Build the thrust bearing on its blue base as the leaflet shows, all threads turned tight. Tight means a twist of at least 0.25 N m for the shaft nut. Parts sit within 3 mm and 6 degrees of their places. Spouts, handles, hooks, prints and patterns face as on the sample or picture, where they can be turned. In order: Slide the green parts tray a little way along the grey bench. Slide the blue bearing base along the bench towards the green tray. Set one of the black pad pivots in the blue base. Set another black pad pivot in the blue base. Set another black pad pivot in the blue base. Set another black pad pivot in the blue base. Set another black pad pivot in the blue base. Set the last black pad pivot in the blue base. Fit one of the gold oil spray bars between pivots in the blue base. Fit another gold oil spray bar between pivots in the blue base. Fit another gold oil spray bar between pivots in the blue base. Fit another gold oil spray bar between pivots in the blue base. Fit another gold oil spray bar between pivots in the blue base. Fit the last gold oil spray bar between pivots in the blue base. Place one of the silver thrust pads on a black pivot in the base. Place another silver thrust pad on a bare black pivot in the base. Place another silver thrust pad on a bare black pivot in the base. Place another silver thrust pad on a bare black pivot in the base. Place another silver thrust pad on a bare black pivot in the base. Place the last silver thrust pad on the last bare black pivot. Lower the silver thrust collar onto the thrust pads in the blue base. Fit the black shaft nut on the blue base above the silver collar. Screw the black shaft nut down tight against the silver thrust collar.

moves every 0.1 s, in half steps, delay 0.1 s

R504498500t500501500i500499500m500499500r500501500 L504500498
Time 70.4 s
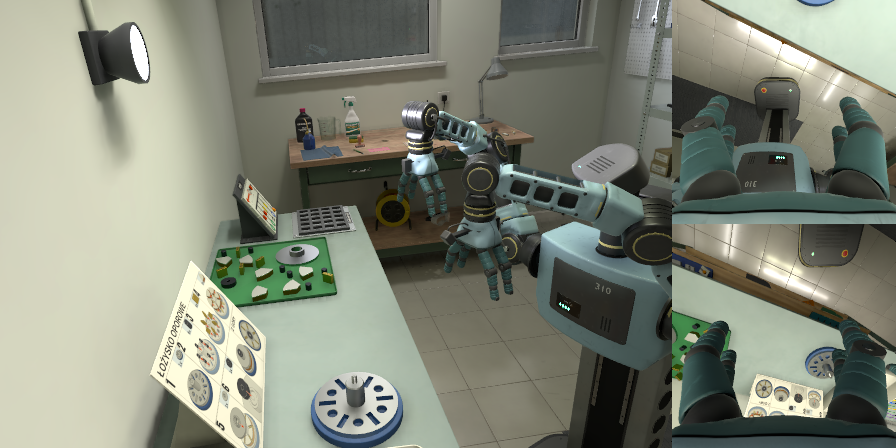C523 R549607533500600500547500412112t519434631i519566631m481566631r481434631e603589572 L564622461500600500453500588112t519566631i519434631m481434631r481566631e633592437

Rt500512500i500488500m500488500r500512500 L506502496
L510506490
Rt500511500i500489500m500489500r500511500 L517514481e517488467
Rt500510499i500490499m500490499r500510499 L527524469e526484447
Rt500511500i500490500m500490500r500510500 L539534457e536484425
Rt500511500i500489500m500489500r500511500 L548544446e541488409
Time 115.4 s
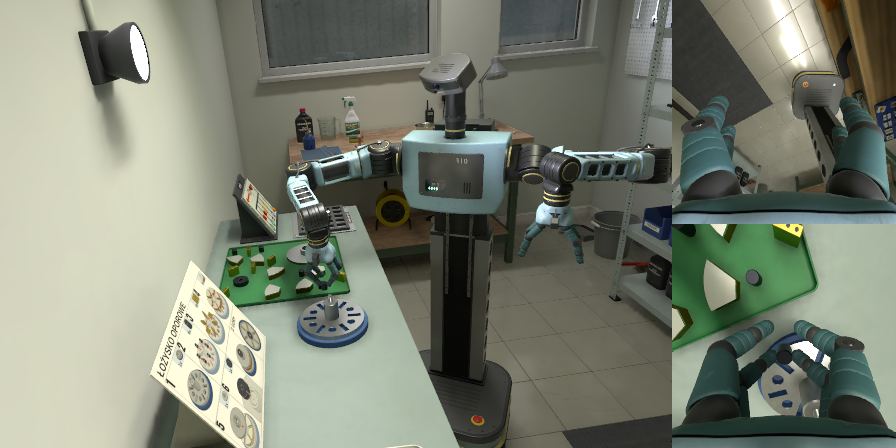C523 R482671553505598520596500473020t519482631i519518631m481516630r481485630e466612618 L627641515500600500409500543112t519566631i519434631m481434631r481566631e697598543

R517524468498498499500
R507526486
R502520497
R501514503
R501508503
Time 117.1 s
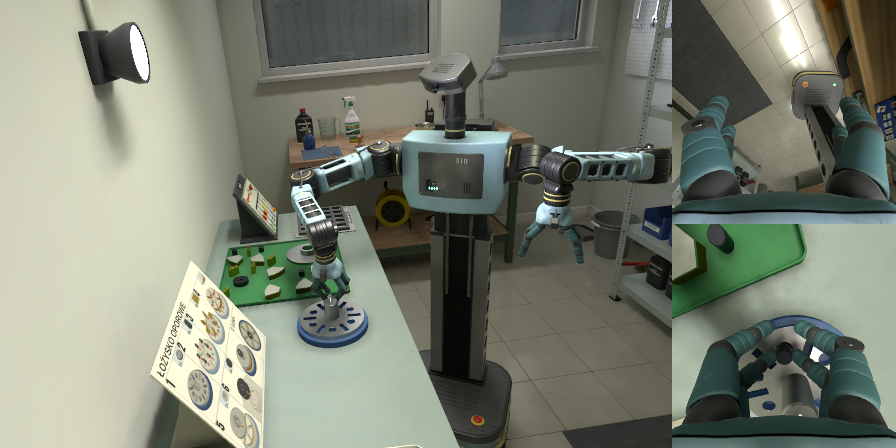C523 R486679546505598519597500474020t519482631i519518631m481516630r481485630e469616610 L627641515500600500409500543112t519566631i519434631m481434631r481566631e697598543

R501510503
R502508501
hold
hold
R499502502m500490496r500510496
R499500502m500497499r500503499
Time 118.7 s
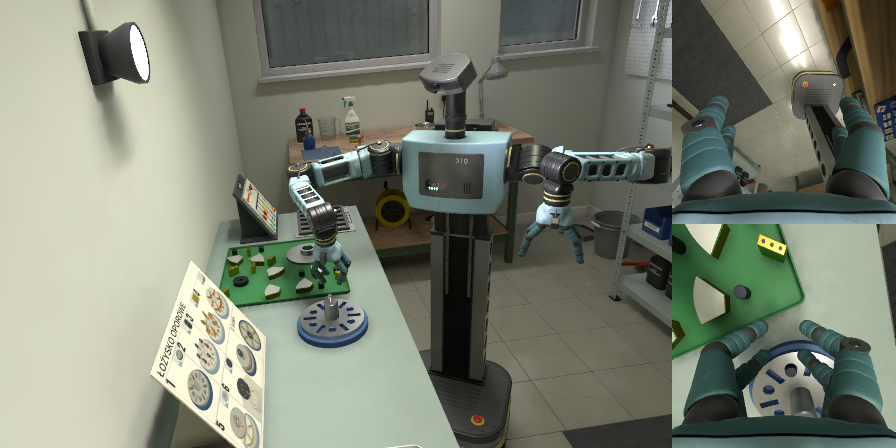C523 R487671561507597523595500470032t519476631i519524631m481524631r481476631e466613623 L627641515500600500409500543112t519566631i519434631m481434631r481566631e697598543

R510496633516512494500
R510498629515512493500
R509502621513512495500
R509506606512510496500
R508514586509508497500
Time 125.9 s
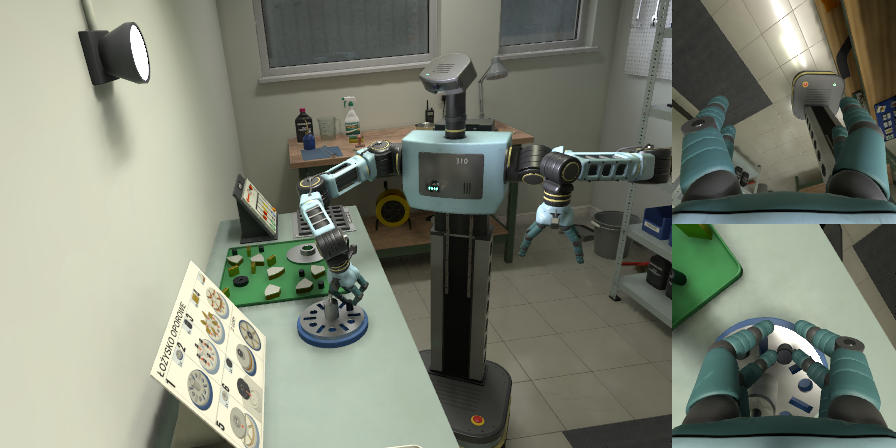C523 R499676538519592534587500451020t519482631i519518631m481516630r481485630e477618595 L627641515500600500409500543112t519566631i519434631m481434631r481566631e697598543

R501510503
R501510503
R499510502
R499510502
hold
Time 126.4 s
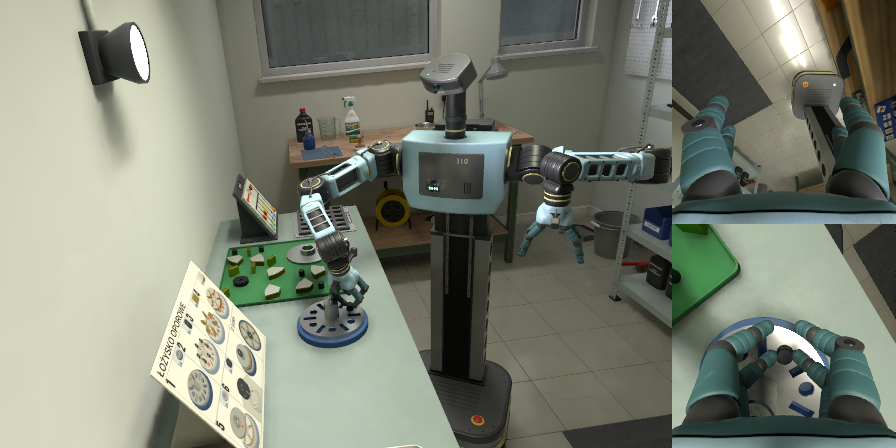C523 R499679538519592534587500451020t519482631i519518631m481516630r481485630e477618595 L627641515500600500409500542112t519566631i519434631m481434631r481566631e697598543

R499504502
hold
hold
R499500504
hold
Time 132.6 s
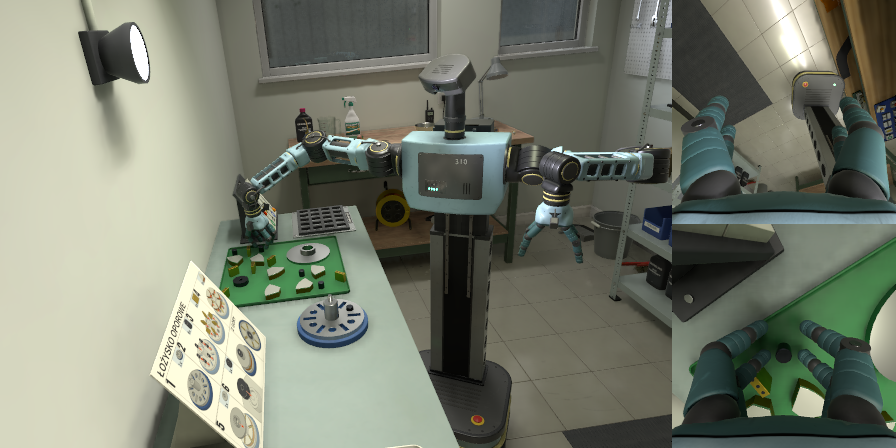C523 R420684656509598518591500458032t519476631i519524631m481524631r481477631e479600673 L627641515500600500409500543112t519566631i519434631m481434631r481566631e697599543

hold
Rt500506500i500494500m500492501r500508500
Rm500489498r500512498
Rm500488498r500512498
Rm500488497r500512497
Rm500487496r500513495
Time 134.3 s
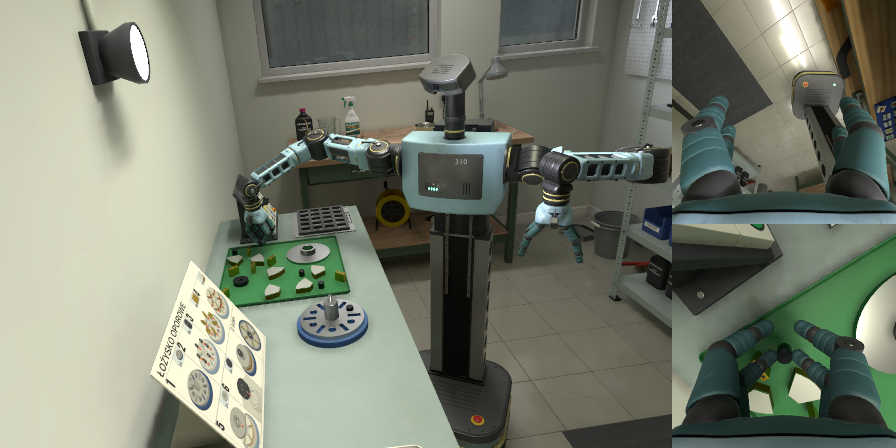C523 R420677654508598518591500459020t519482631i519518631m481516630r481485630e481598675 L627641515500600500409500543112t519566631i519434631m481434631r481566631e697598543

R549474395498478499500e493502493
R553486381498474499500e484504481
R555492375498472499500e478512475
R556494373500470500500e472516466
R557494376500470500500e470516459
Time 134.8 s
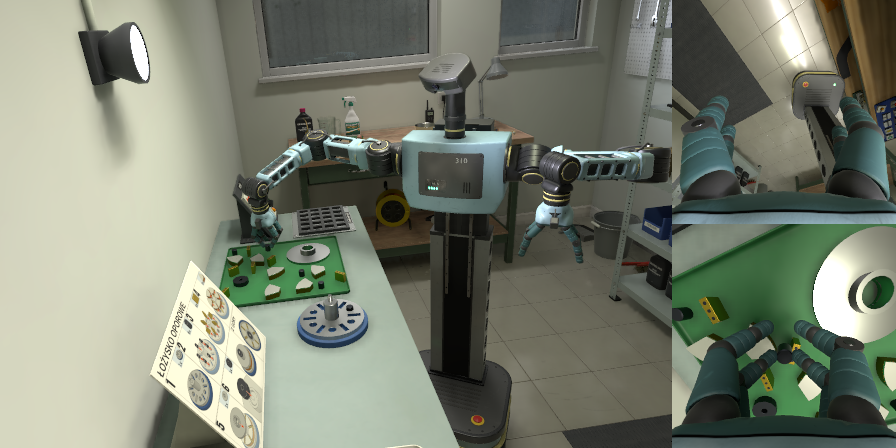C523 R431673630504598519597500477020t519482631i519518631m481516630r481485630e480599674 L627641515500600500409500543112t519566631i519434631m481434631r481566631e697598543

R557494376498470499500
R555494375498468499500
R555494375498468499500
R555494375498466499500
R557492376498468499500
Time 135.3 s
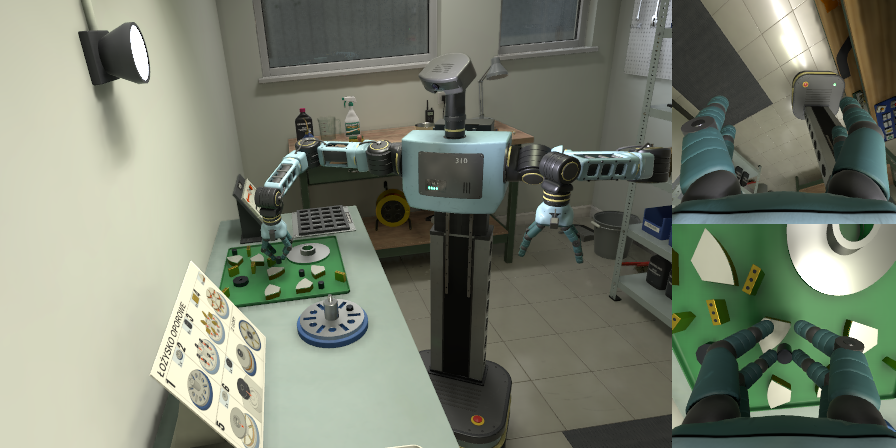C523 R442672602499598520600501500020t519482631i519518631m481516630r481485630e472603662 L627641515500600500409500543112t519566631i519434631m481434631r481566631e697598543

R557492376498468499500
R556492378500468500500
R554494377500468500500
R554494377497468501500
R555494375497470501500
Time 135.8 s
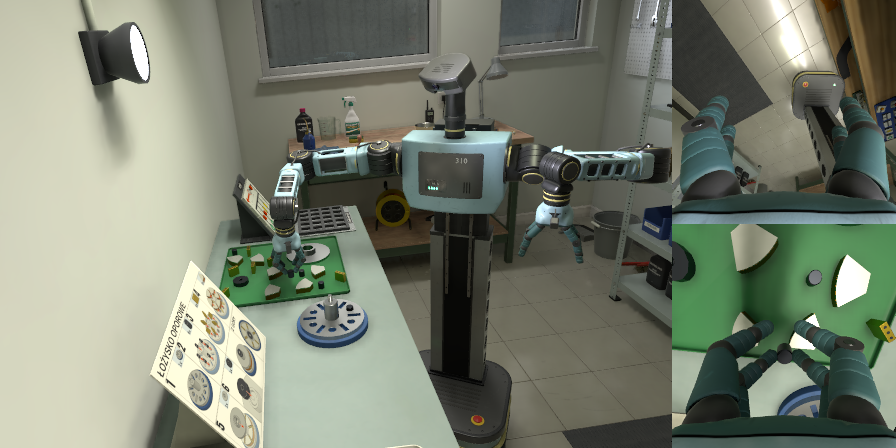C523 R454670575495598520597500524020t519482631i519518631m481516630r481485630e466608642 L627641515500600500409500543112t519566631i519434631m481434631r481566631e697598543

R555494375497470501500
R554494380500472500500e511510379
R550498389500476500500e518504390
R544502402499480502500
R535510422497484501500
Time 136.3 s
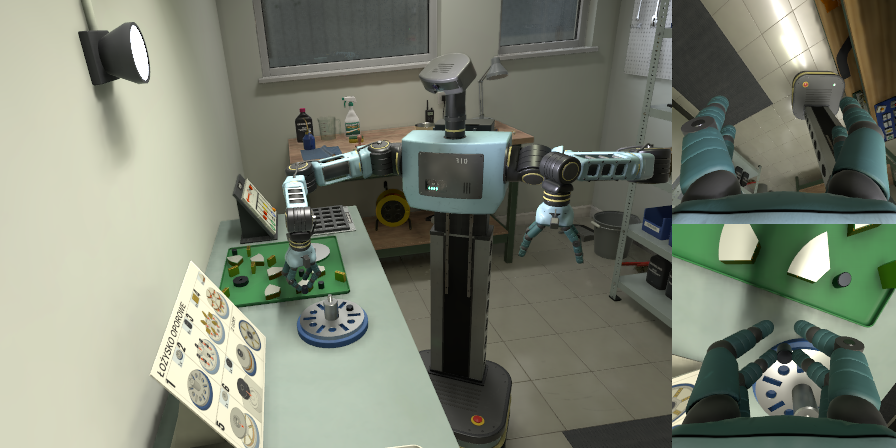C523 R465670549491598519590500544020t519482631i519518631m481516630r481485630e466611617 L627641515500600500409500543112t519566631i519434631m481434631r481566631e697598543

R528516442497488501500
R517522465497492501500
R510524482
R503522495
R500516500
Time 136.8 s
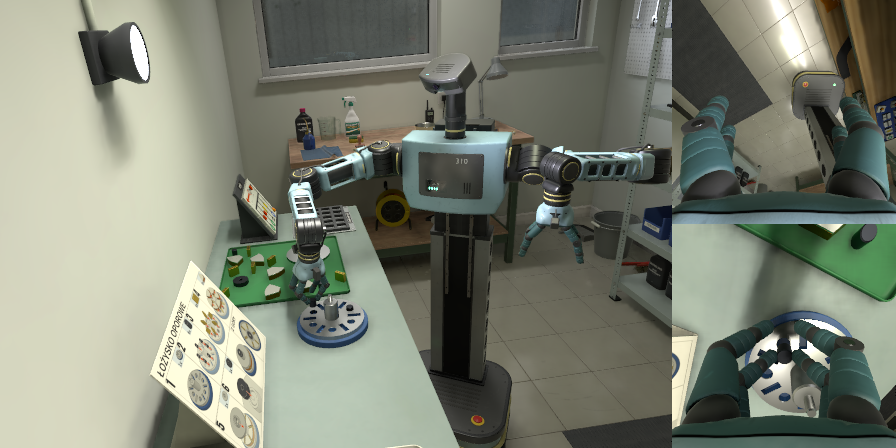C523 R470674538490598517586500550020t519482631i519518631m481516630r481485630e470613605 L627641515500600500409500543112t519566631i519434631m481434631r481566631e697598543

R499510502
hold
hold
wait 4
R499498504
hold
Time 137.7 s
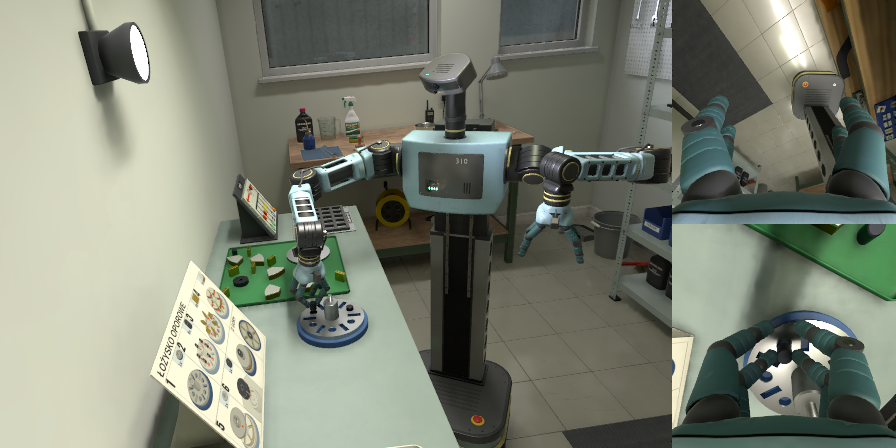C523 R470676538490598517586501550020t519482631i519518631m481516630r481485630e471614605 L627641515500600500409500543112t519566631i519434631m481434631r481566631e697598543

hold
hold
R499506502501498498500
R499510502
R499514502
R501510503
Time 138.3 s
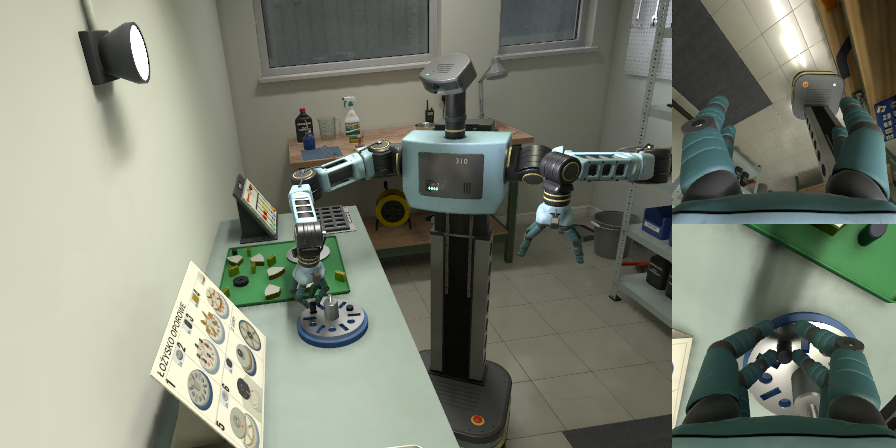C523 R469677538490598517586500551020t519482631i519518631m481516630r481485630e471614605 L627641515500600500409500543112t519566631i519434631m481434631r481566631e697598543

R501510503
R502510501
R502510501
R501510503
R499510504
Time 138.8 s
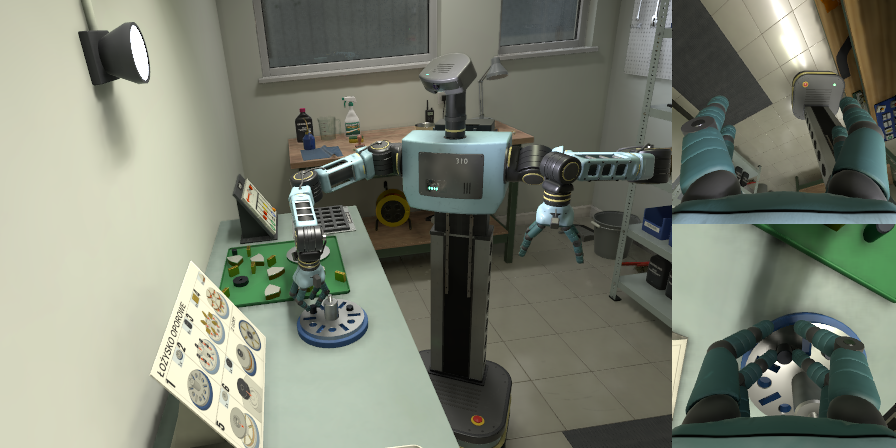C523 R469679538490598517586500551020t519482631i519518631m481516630r481485630e471615605 L627641515500600500409500542112t519566631i519434631m481434631r481566631e697598543

R499506502
hold
hold
hold
hold
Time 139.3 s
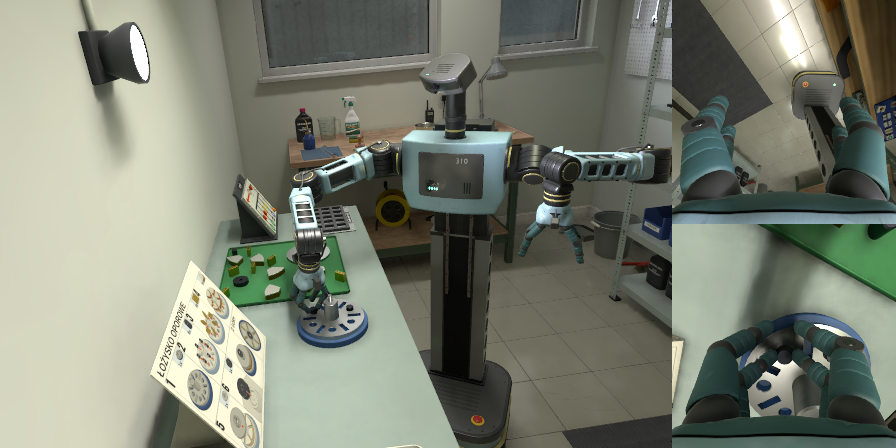C523 R469680538490598517586500551020t519482631i519518631m481516630r481485630e471616604 L627641515500600500409500543112t519566631i519434631m481434631r481566631e697598543

Rm500494498r500507498
R501498503m500499500r500499500
R501492503t500498500i500502500m500502500r500498500
R501482503t500495500i500505500m500504500r500496500
R499466504t500494500i500506500m500506500r500494500
R499454512500498500500m500506500r500494500
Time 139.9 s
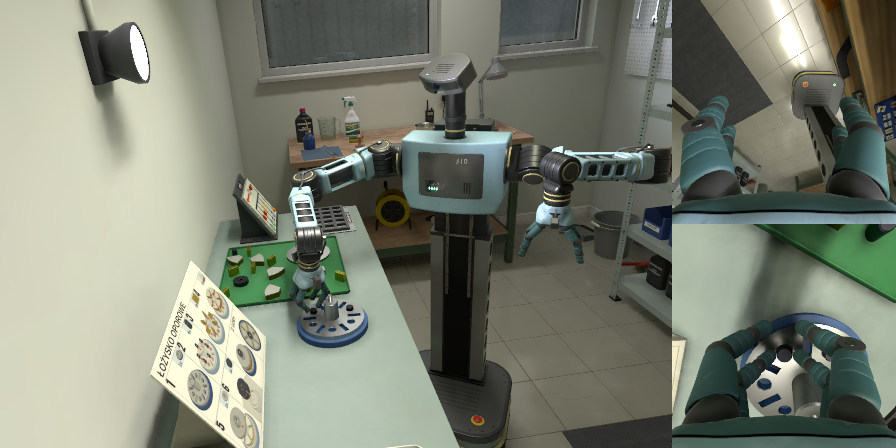C523 R469679538490598517586500551025t519479631i519521631m481519631r481482630e471615605 L627641515500600500409500543112t519566631i519434631m481434631r481566631e697598543

R492454536500492500500r500495501
R486462566500484500500i500501500
R478474594500476500500
R476486612500472500500r500499500
R474494621501468498500
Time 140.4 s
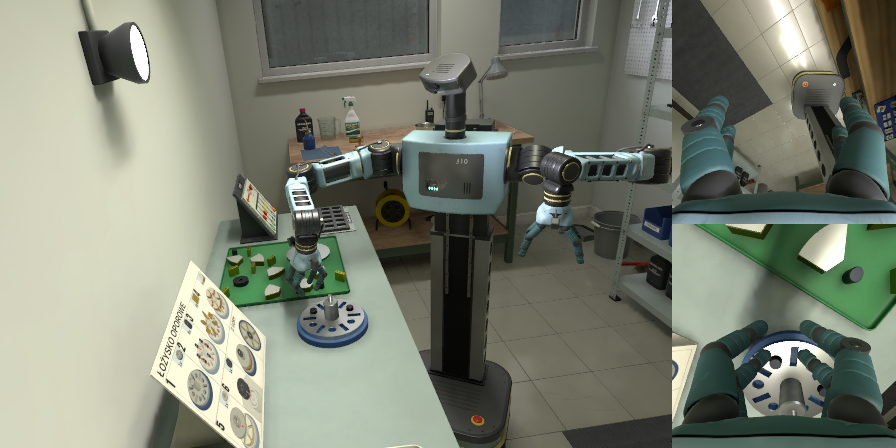C523 R466671549488598515580500560032t519476631i519524631m481524631r481477631e467612615 L627641515500600500409500543112t519566631i519434631m481434631r481566631e697598543

R473498623501466498500
R473500623501464498500
R474500625503462499500
R474500625503464499500
R476500622503466499500
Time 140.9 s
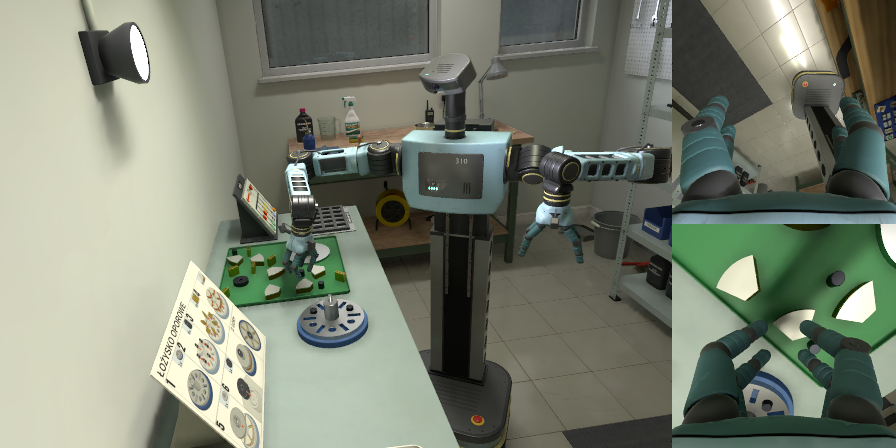C523 R460670575484598512562500578032t519476631i519524631m481524631r481476631e466608642 L627641515500600500409500543112t519566631i519434631m481434631r481566631e697598543

R478504612501470498500
R480508598500474500500
R484516579500480500500
R488522560500486500500
R495524535503492499500
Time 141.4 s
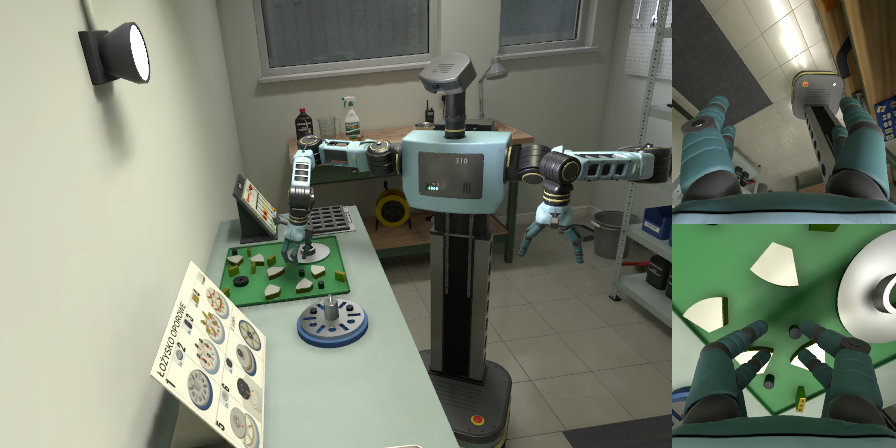C523 R456672597482598508545501589032t519476631i519524631m481524631r481476631e474602665 L627641515500600500409500543112t519566631i519434631m481434631r481566631e697598543

R497524518
R500520507500498500500
R501516503
hold
R502504501
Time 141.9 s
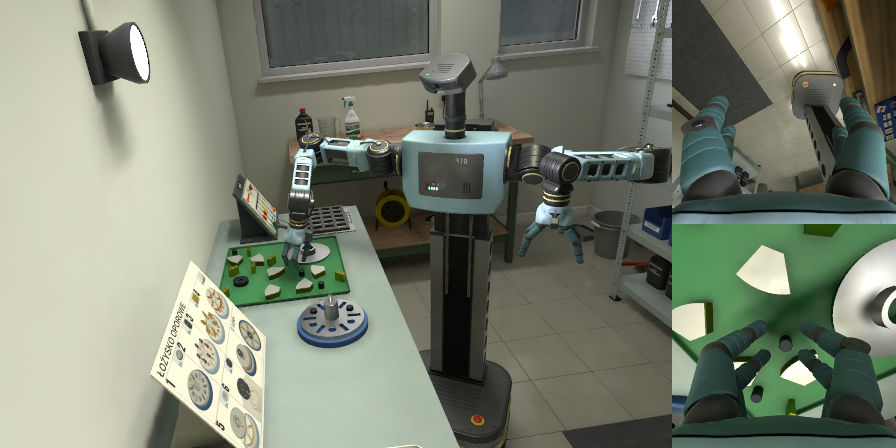C523 R455677600483598508542500591032t519476631i519524631m481524631r481476631e476600668 L627641515500600500409500543112t519566631i519434631m481434631r481566631e697598543

hold
R502500501
hold
hold
R502510504502500501500
R501522506
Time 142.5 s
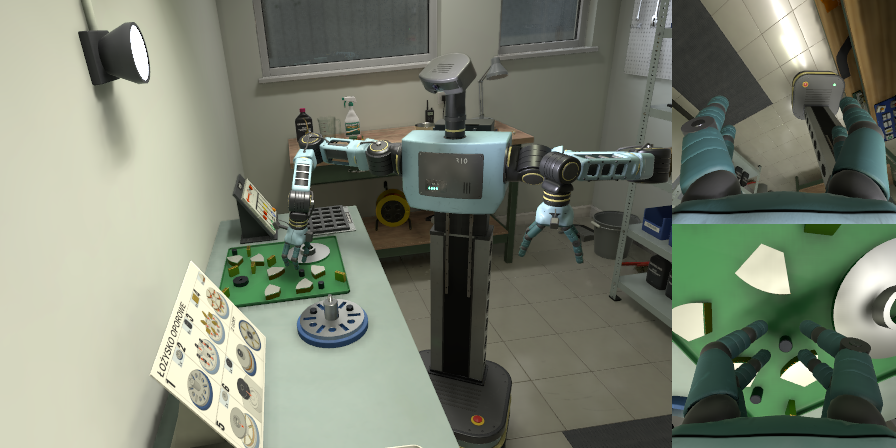C523 R455678600482598508542500591032t519476631i519524631m481524631r481476631e475600668 L627641515500600500409500543112t519566631i519434631m481434631r481566631e697598543

R501532506
R502532504
R503526502
R502518501
hold
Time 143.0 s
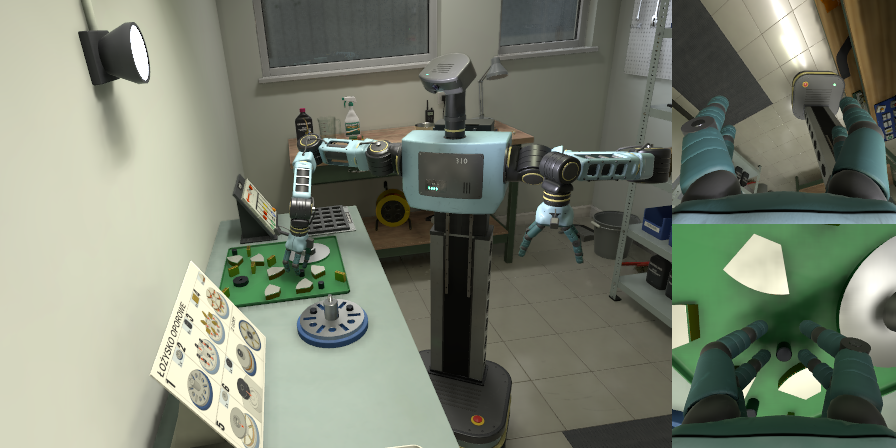C523 R455684601482598509542499591032t519476631i519524631m481524631r481476631e474601666 L627641515500600500409500543112t519566631i519434631m481434631r481566631e697598543

hold
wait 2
Rt500506500i500494500m500494502r500507501
Rm500489498r500512498
Rm500488498r500512498
Rm500487496r500513496
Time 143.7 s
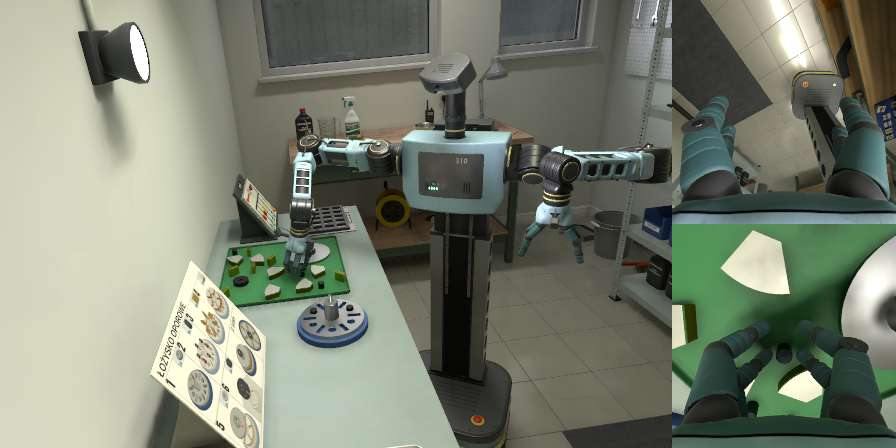C523 R455685601482598509542499591025t519480631i519521631m481520631r481481631e474601666 L627641515500600500409500543112t519566631i519434631m481434631r481566631e697598543

Rm500487496r500513495
Rm500486495r500514495
hold
hold
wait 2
R502492501
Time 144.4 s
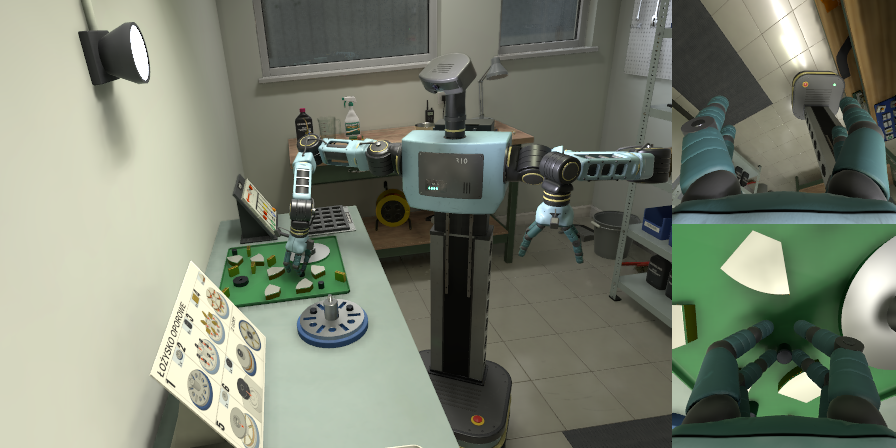C523 R455685601482598509542499591020t519482631i519518631m481516630r481485630e474601666 L627641515500600500409500543112t519566631i519434631m481434631r481566631e697598543

R502484501
R502470501
R502460497
R506452477500496500500
R508450454500490500500
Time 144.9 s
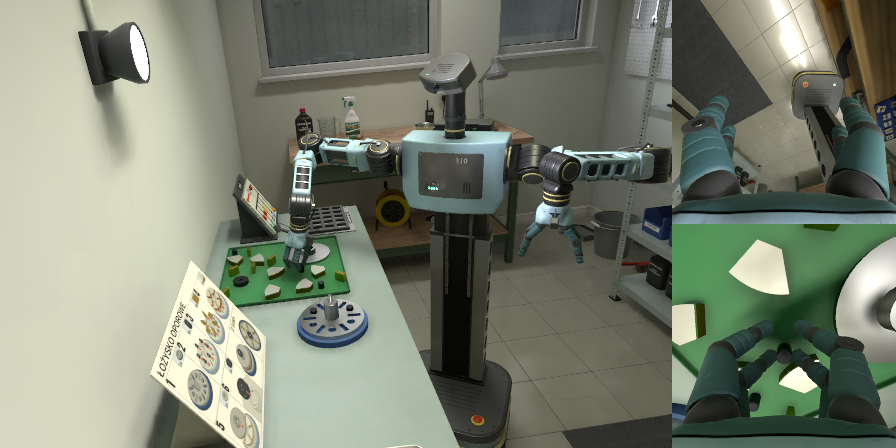C523 R455680601482598509542499591020t519482631i519518631m481516630r481485631e475601667 L627641515500600500409500543112t519566631i519434631m481434631r481566631e697598543

R513460421500482500500
R515472398500476500500
R519484382500472500500
R518488379500470500500
R521490378499468502500e471522395
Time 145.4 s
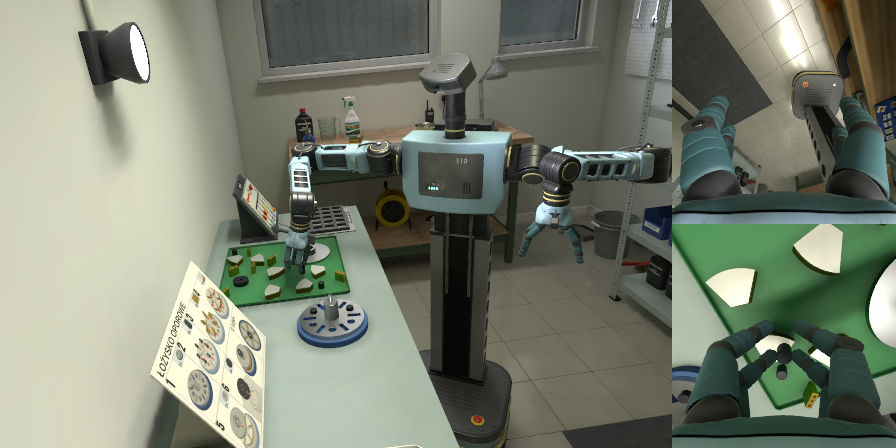C523 R458673581481598507528499596020t519482631i519518631m481516630r481485631e469605655 L627641515500600500409500543112t519566631i519434631m481434631r481566631e697598543

R522492381497468501500
R521492378497466501500
R520492380497466501500
R520492377499466502500
R521492378499468502500
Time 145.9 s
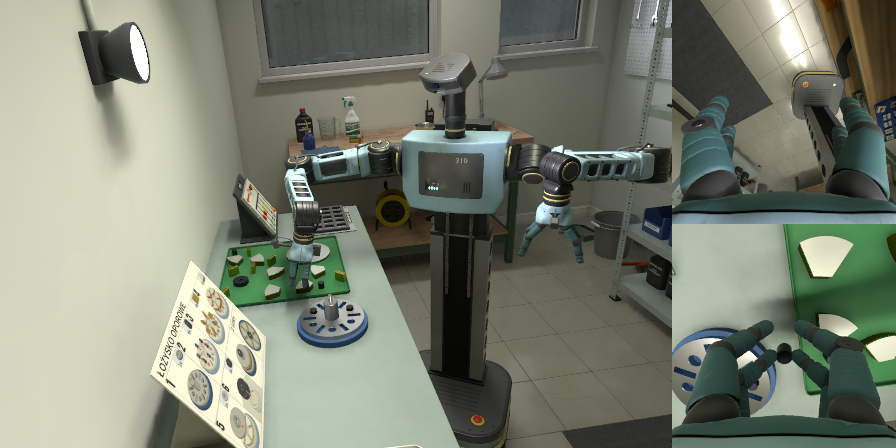C523 R462671554480598502503499600020t519482631i519518631m481516630r481485631e465609632 L627641515500600500409500542112t519566631i519434631m481434631r481566631e697598543

R521494378499468502500
R520494380497470501500
R518498390497472501500
R516502404497476501500
R514510424497482501500
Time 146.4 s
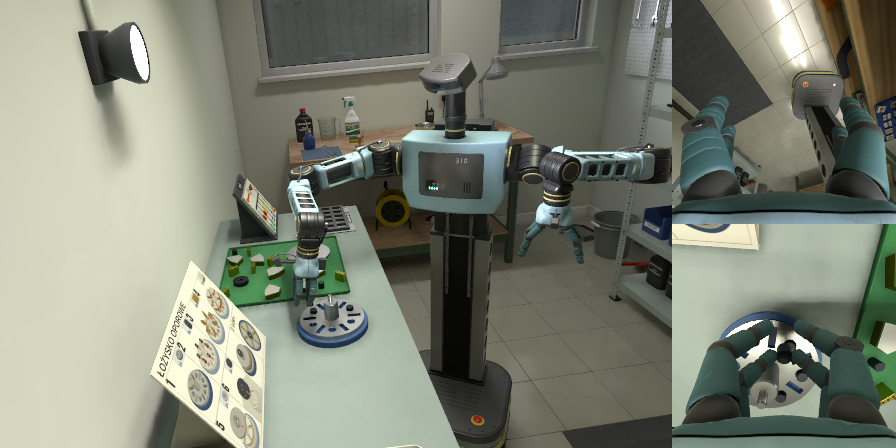C523 R466670528481598498481499598020t519482631i519518631m481516630r481485631e469612608 L627641515500600500409500542112t519566631i519434631m481434631r481566631e697598543

R510516444497488501500
R505522465497492501500
R501524484
R499522497
R499516502
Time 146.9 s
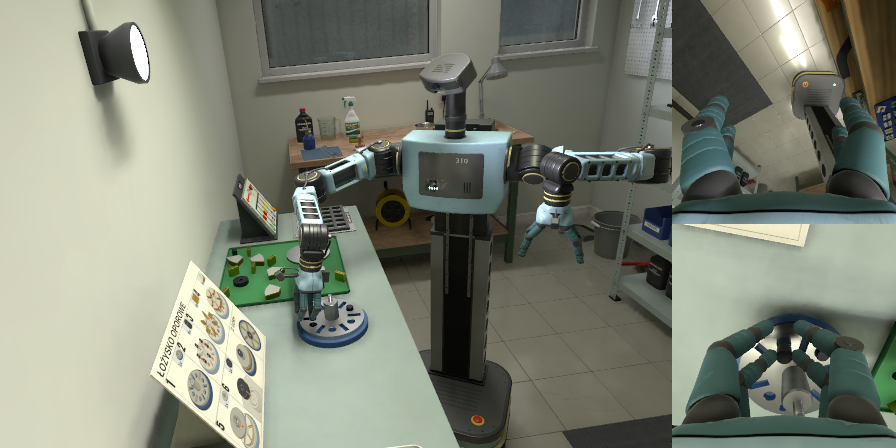C523 R468675518481598495473499596020t519482631i519518631m481516630r481485631e475614597 L627641515500600500409500543112t519566631i519434631m481434631r481566631e697598543

hold
R501504503
hold
hold
hold
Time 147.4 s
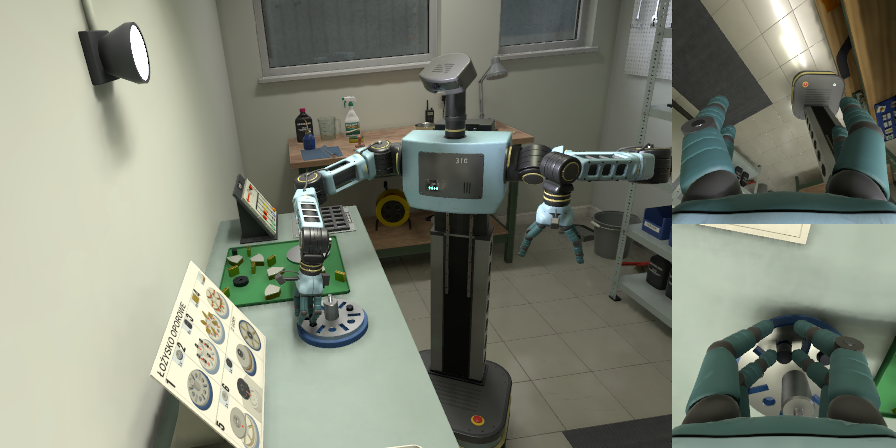C523 R468676518481598495473500596020t519482631i519518631m481516630r481485631e475615597 L627641515500600500409500542112t519566631i519434631m481434631r481566631e697598543

R501502503
R501504503
R501506503
R499508502
R499508502
R501510503500498500500
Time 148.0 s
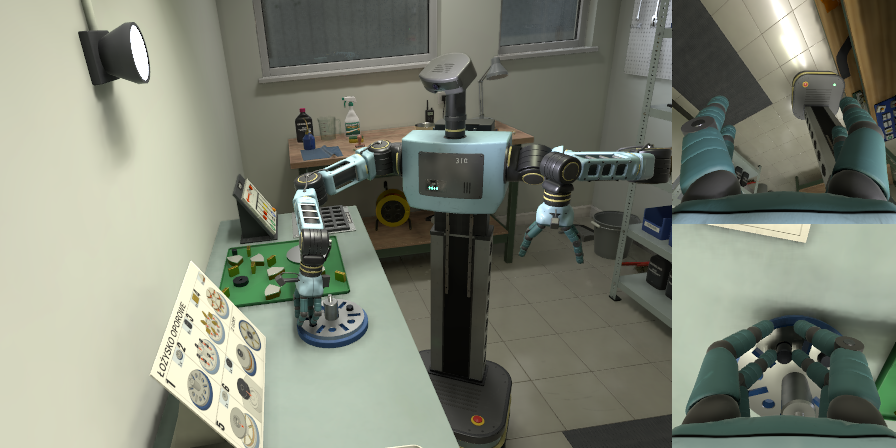C523 R468678518481598495473500596020t519482631i519518631m481516630r481485631e475615597 L627641515500600500409500543112t519566631i519434631m481434631r481566631e697598543

R501510503
R501510503
R501508503
hold
hold
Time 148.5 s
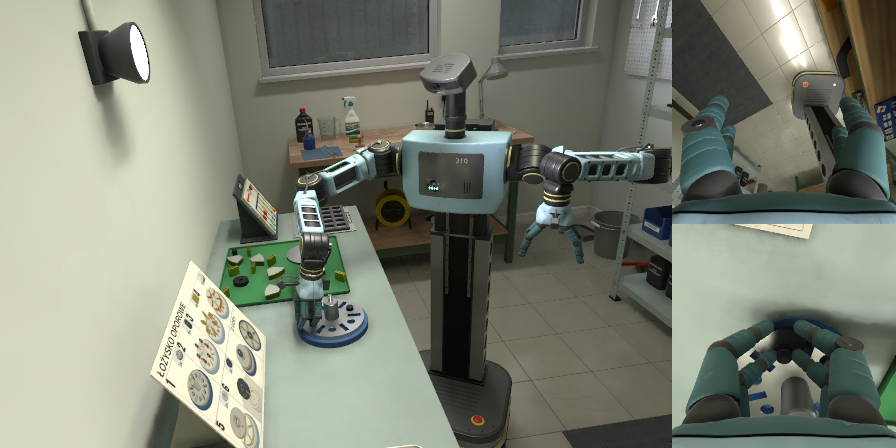C523 R468680518481598495472500596020t519482631i519518631m481516630r481485631e475616597 L627641515500600500409500543112t519566631i519434631m481434631r481566631e697598543

hold
R501500503m500490497r500510497
R501498503m500497499r500504499
R501490503t500499500i500501500m500501500r500499500
R501480503t500496500i500504500m500503500r500497500
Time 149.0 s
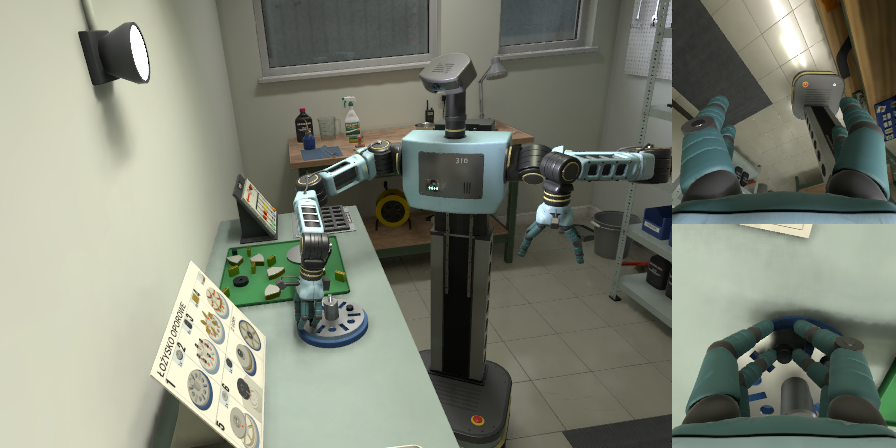C523 R468680518481598495472500596020t519482631i519518631m481516631r481484631e475616597 L627641515500600500409500543112t519566631i519434631m481434631r481566631e697598543

R498464506t500494500i500506500m500505500r500495500
R493452514m500507500r500493500
R479454537m500505500
R461462563
R446478589
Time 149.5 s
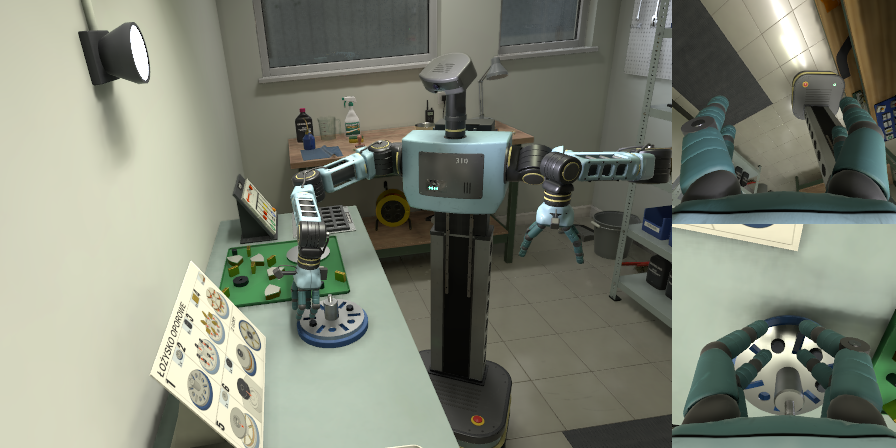C523 R466672521480598495472500596032t519476631i519524631m481523631r481477631e473613600 L627641515500600500409500543112t519566631i519434631m481434631r481566631e697598543

R436488606
R432496616501498498500
R431498617
R431500617
R432500616502498501500
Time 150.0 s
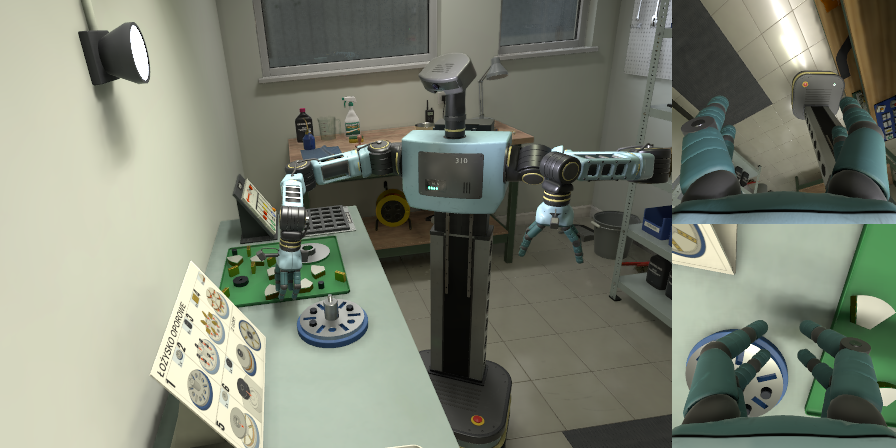C523 R452670544481598494471500596032t519476631i519524631m481524631r481476631e466611621 L627641515500600500409500543112t519566631i519434631m481434631r481566631e697598543

R430500615
R430498615500498500500
R432498616501498498500
R432498616
R432500616
